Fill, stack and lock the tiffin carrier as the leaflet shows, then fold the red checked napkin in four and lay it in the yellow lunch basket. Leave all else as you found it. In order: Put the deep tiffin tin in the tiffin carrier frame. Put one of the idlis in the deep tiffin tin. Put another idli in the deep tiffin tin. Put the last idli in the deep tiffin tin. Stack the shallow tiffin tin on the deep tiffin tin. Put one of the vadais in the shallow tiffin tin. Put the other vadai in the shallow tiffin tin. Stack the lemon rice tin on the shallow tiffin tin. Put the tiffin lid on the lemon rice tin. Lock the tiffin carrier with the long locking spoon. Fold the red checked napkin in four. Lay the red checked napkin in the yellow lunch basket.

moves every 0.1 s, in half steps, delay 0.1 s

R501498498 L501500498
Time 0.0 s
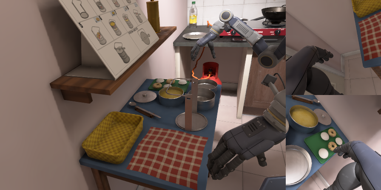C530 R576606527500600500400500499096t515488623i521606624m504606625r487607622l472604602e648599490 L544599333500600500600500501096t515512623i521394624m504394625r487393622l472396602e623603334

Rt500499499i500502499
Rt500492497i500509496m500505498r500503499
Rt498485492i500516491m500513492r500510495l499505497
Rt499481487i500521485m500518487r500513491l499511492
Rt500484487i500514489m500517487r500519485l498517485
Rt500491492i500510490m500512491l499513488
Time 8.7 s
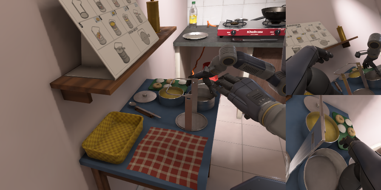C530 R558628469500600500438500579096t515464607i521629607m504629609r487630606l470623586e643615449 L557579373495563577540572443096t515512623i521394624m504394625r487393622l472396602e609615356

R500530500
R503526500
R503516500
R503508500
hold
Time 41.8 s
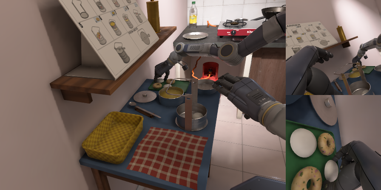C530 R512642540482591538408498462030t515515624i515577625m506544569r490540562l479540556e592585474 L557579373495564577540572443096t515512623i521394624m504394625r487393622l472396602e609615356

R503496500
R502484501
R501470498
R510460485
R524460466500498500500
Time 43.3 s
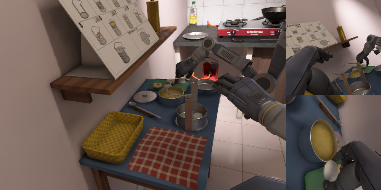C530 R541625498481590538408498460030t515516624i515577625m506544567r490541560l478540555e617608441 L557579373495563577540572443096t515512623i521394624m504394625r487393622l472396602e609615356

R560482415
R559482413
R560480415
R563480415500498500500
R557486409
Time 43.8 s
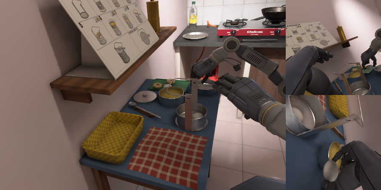C530 R557620474481590538408498460030t515516624i515577625m506544567r490541560l478540555e645615443 L557579373495563577540572443096t515512623i521394624m504394625r487393622l472396602e609615356

R544494403498496499500
R524506396498494499500
R504516395498492499500
R480522401498492499500
R454524415500492500500
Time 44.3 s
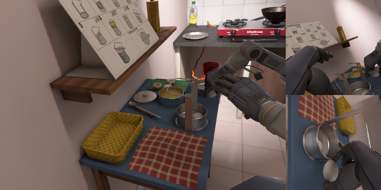C530 R563621447480591537411498455030t515516624i515577625m506544567r490541560l478540555e660614456 L557579373495563577540572443096t515512623i521394624m504394625r487393622l472396602e609615356

R426518452500492500500
R406508490
R404502513499496502500
R415500519e429488439
R440500517499498502500
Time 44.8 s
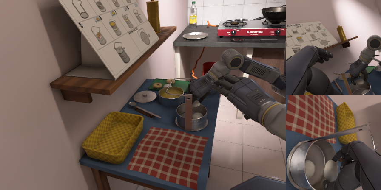C530 R541624440478591536413499451030t515516624i515577625m506544567r490541560l478540555e642615441 L556579373495563577540572443096t515512623i521394624m504394625r487393622l472396602e609615356

R465498510
R485498508
hold
hold
hold
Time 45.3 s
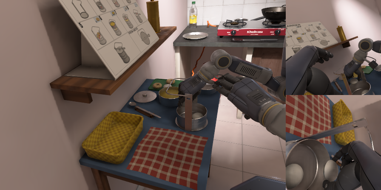C530 R534624442478591536413498450030t515516624i515577625m506544567r490541560l478540555e634613435 L557579373495563577540572443096t515512623i521394624m504394625r487393622l472396602e609615356

hold
hold
R503500503
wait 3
R504508501
R504520501
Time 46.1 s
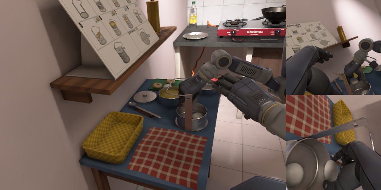C530 R534624442478591536413498450030t515516624i515577625m506544567r490541560l478540555e634613435 L556579373495563577540572443096t515512623i521394624m504394625r487393622l472396602e609615356

R503538500
R503552500502500501500
R503554500
R503544500
R503530500
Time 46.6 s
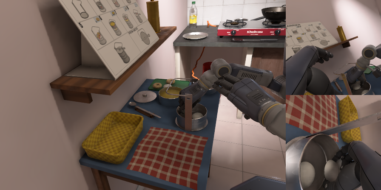C530 R534635442478590536413498450030t515516624i515577625m506544567r490541560l478540555e639614439 L556579373495563577540572443096t515512623i521394624m504394625r487393622l472396602e609615356

R503520500
hold
R502502501
R502500501
hold
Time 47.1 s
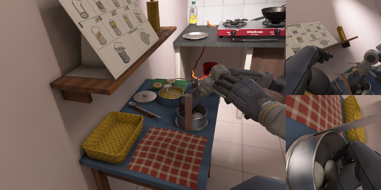C530 R534640442477590536413498450030t515516624i515577625m506544567r490541560l478540555e641615440 L556579373495563577540572443096t515512623i521394624m504394625r487393622l472396602e609615356

Rt501504500i500496500
Rt500501500i500499500
Rt500499500i500501500
Rt500498500i500502500
Rt500497500i500503500
Rt500496500i500503500
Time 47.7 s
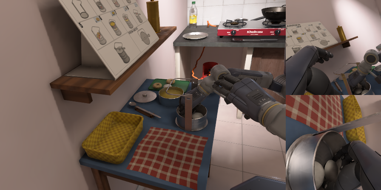C530 R534640442477590536413498450032t515514625i515579625m506544567r490541560l478540555e641615440 L556579373495563577540572443096t515512623i521394624m504394625r487393622l472396602e609615356

Rt500497500m500500501r500500501l500500501
Ri500502500m500500504r500500502l500500502
Rm500500505r500500503
Rm500500505r499500503l500500502
hold
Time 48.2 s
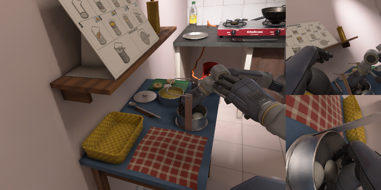C530 R534640442477590536413498450038t515510625i515582625m506544571r490541562l478540556e641615440 L556579373495563577540572443096t515512623i521394624m504394625r487393622l472396602e609615356

Rm500500502r500500502l500500501
Rr500500502l500500501
R503498500
R503486500r500499501
R500470500l501499501
R496444502
R499424502497502500500
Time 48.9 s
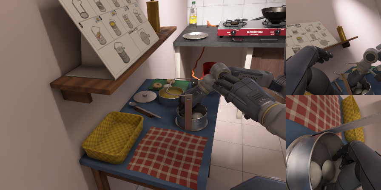C530 R534637442477590536413498450038t515510625i515583625m506544574r490540566l478540558e640615439 L557579373495563577540572443096t515512623i521394624m504394625r487393622l472396602e609615356

R526432494494508500500
R558452484493516502500
R586472474489524504500
R599486472485530503500
R597492494485532503500
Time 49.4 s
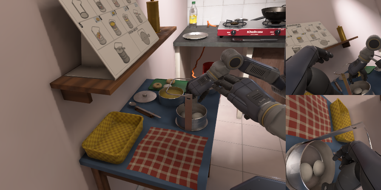C530 R545623439480592533408494461038t515510625i515583625m506544574r490540566l479539559e644615442 L556579373495563577540572443096t515512623i521394624m504394625r487393622l472396602e609615356

R588494523483532504500
R567500560482532503500e565486578
R543504590483532501500e560482562
R529508604485530503500e557480541
R521510608485530503500
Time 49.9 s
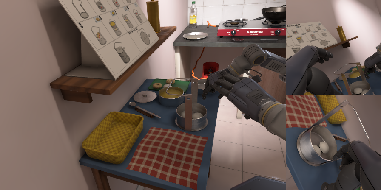C530 R565622448485596523401487491038t515510625i515583625m506544574r490540566l479539559e663613462 L557579373495563577540572443096t515512623i521394624m504394625r487393622l472396602e609615356

R505510605483532504500
R487510597485532505500
R471512589485532505500
R456512581485532503500
R444512574485532503500
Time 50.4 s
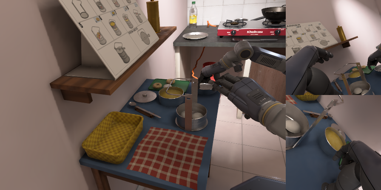C530 R564625475486598512404484523038t515510625i515583625m506544574r490540566l479539559e666613458 L557579373495563577540572443096t515512623i521394624m504394625r487393622l472396602e609615356

R437512567485532505500
R434512564485534505500
R432510566486534504500e362474436
R432510566486532504500
R434512567485532505500
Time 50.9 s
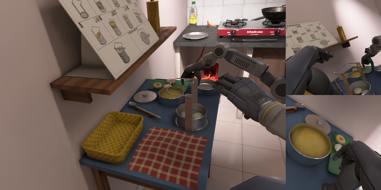C530 R547629494485599500416487553038t515510625i515583625m506544574r490540566l479539559e632613437 L556579373495564577540572443096t515512623i521394624m504394625r487393622l472396602e609615356

R435512568486534504500
R435510566486532504500
R437510564486530504500
R443510559488530505500
R458506543492522503500
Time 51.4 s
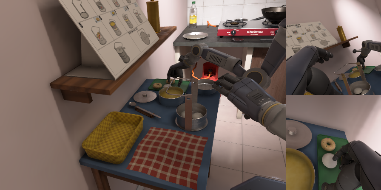C530 R529633512480597490436495577038t515510625i515583625m506544574r490540566l479539559e603600438 L556579373495563577540572443096t515512623i521394624m504394625r487393622l472396602e609615356

R474502527496514502500
R488498514
hold
hold
hold
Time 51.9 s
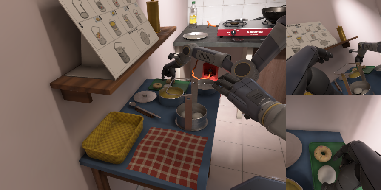C530 R521633519477597487446498584038t515510625i515583625m506544574r490540566l479539559e596595443 L557579373495563577540572443096t515512623i521394624m504394625r487393622l472396602e609615356

hold
hold
R503508500t500498500i500503500
R504516498500502500500
R504526498t500498500
R501532498e501502498
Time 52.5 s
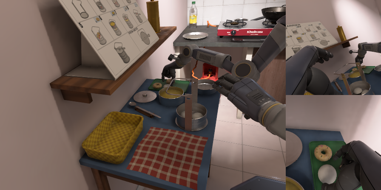C530 R522635519477597488446498584040t515509625i515585625m506544574r490540566l479539559e597595443 L557579373495563577540572443096t515512623i521394624m504394625r487393622l472396602e609615356

R501530498
R501518498
R503508500
hold
hold
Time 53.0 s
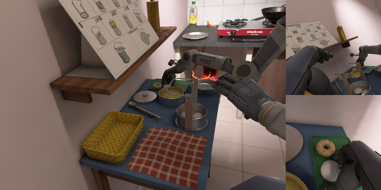C530 R522642518477597488446498584041t515508625i515585625m506544574r490540566l479539559e598596443 L556579373495563577540572443096t515512623i521394624m504394625r487393622l472396602e609615356

Rt500504500i500496500
Rt500511500i500488500
Rt500511500i500488500
Rt500510500i500489500
Rt500500499i500498500
R502500501t500502499i501496499m500500497r500501498l500500498
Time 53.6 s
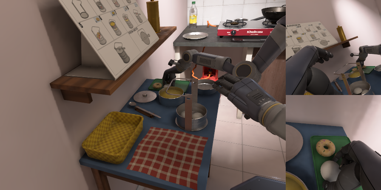C530 R522642518477597488446498584031t515515625i515577626m506544574r490540566l479539559e598596443 L557579373495563577540572443096t515512623i521394624m504394625r487393622l472396602e609615356

Rt500503499r500500497
Rt500507499i500494499m500500497r500500497l501500497
Rt500507500m500500497r500500497
Rm500500497l500501498
Rt500505500i501494500m500500497r500501498
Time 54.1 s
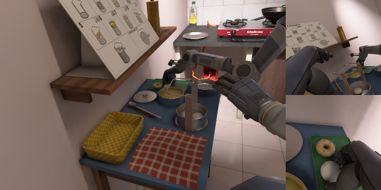C530 R522642518477597488446498584031t515515624i515576625m506544570r490540562l479540556e598596443 L557579373495563577540572443096t515512623i521394624m504394625r487393622l472396602e609615356

R501496498
R500486500
R500472500
R515458492
R535454478
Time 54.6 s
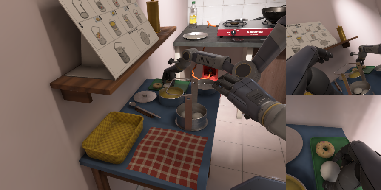C530 R521639519477597488446498584030t515515624i515576626m506544567r490541561l478541555e597596443 L556579373495563577540572443096t515512623i521394624m504394625r487393622l472396602e609615356

R558464460
R577474448
R585476444e568538458
R584474440497498500500e574534463
R577476432e585534473
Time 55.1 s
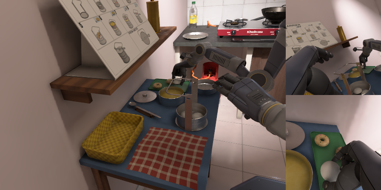C530 R537630508477597488447497585030t515515624i515576626m506544567r490541561l478541555e610603433 L557579373495563577540572443096t515512623i521394624m504394625r487393622l472396602e609616356

R570480423498496499500e597534483
R559486413498494499500e605534498
R547488406498494499500
R533494401498492499500
R521496399498492499500e597520592
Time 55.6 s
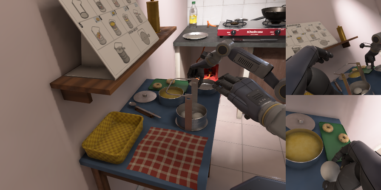C530 R554624486477596487443498582030t515515624i515576626m506544567r490541561l478541555e637613431 L557579373495563577540572443096t515512623i521394624m504394625r487393622l472396602e609616356

R517498398498492499500e575512618
R518502397498490499500e544502593
R518502397498490499500e519498554
R519500395498490499500e506498524
R521500394498490499500e499500507
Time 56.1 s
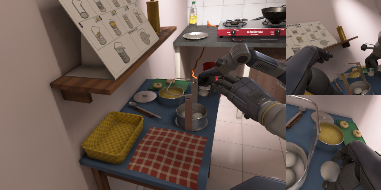C530 R559624458478597485437498578030t515515624i515576626m506544567r490541561l478541555e654615454 L556579373495564577540572443096t515512623i521394624m504394625r487393622l472396602e609615356

R520500398498490499500e492502491
R500500399498486499500
R474500408500480500500
R439500436499474502500
R412500474497474500500
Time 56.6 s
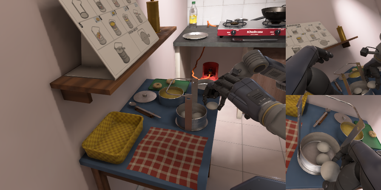C530 R559624430481597483428498569030t515515624i515576626m506544567r490541561l478541555e651615448 L557579373495564577540572443096t515512623i521394624m504394625r487393622l472396602e609615356

R405500503500476500500
R415500519499478502500
R439500519499484502500
R465500512500490503500
R486500507
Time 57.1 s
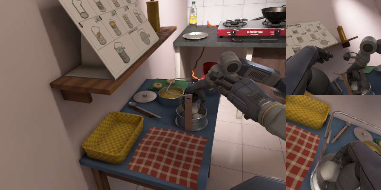C530 R537624429486597478415499552030t515515624i515576626m506544567r490541561l478541555e637612430 L556579373495563577540572443096t515512623i521394624m504394625r487393622l472396602e609615356

hold
hold
hold
R502510501
R502522501
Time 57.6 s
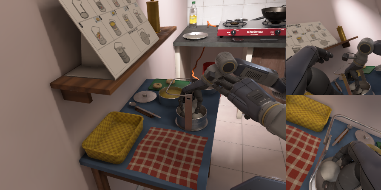C530 R535624429485596478414498550030t515515624i515576626m506544567r490541561l478541555e635612429 L556579373495563577540572443096t515512623i521394624m504394625r487393622l472396602e609615356

R502540501
R502552501
R502552501
R503544503
R504532501
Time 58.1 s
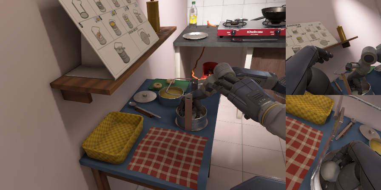C530 R535637430485596478414498551030t515515624i515576626m506544567r490541561l478541555e639613434 L556579373495563577540572443096t515512623i521394624m504394625r487393622l472396602e609615356

R503520500
R500510500
R502502501
hold
hold
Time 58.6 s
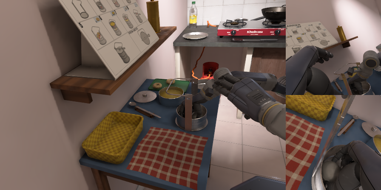C530 R535641430485596478414498551031t515514624i515576626m506544567r490541561l478541555e641614435 L556579373495563577540572443096t515512623i521394624m504394625r487393622l472396602e609615356

Rt501504500i500496500
Rt500501500i500499500
Rt500499500i500501500
Rt500498500i500502500
Rt500497500i500503500
Rt500496500i500504500
Rt500496500i500505500m500500503r500500502l500500502
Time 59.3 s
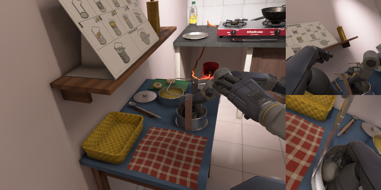C530 R535641430485596478414498551035t515512624i515579626m506544567r490541561l478541555e641614435 L556579373495563577540572443096t515512623i521394624m504394625r487393622l472396602e609615356

Rm500500505l501499503
R503498500t500499500m500500505r500500503
R504486498m500500504l501499503
R504470498t500501500r500500502l500500502
R507448498t500502500r500500502l500500501e487496478
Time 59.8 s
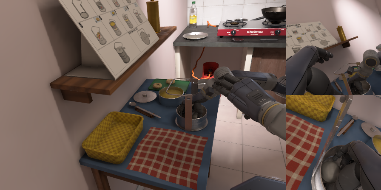C530 R535639429485596478414498551040t515509624i515583626m506544573r490541564l479539559e641614435 L556579373495563577540572443096t515512623i521394624m504394625r487393622l472396602e609615356

R510434498e484494473
R508442497r500499501
R507460498
R506482500
hold
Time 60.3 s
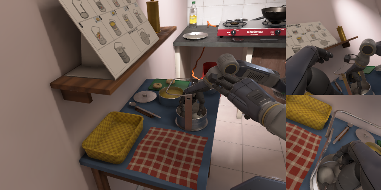C530 R537625429485596478414498551038t515510624i515583626m506544574r490540566l479539559e638613431 L556579373495563577540572443096t515512623i521394624m504394625r487393622l472396602e609616356

R502498501
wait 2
Rt500495501i500507499m499501505r500500501
Rt500479498i502523494m498510521r499500512l500499507
Rt500465491i504536487m497544539r497523541l499505529
Rt499464485i506535485m498577530r495565545l495539545
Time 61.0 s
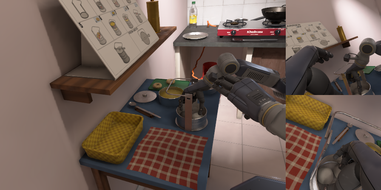C530 R537625429485596478414498551051t515503625i515592624m506545582r490539569l479539561e637612430 L556579373495563577540572443096t515512623i521394624m504394625r487393622l472396602e609616356

Rt498474485i504524487m497572510r498582524l490579522
Rt500487489m502543494l490573498
Rm501516493l497543481
Rr501514493l501512489
R504500498i501500500m501502499r500508496l501507493
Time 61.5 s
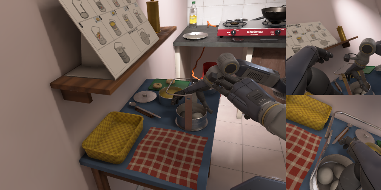C530 R537625429485596478414498551096t515464607i521629607m503628609r487622609l468618592e637612430 L556579373495563577540572443096t515512623i521394624m504394625r487393622l472396602e609616356

R514500496501500498500
R528498492504498498500m500500501l500503497
R550500485505498497500
R572502478507498495500
R590502469507498495500
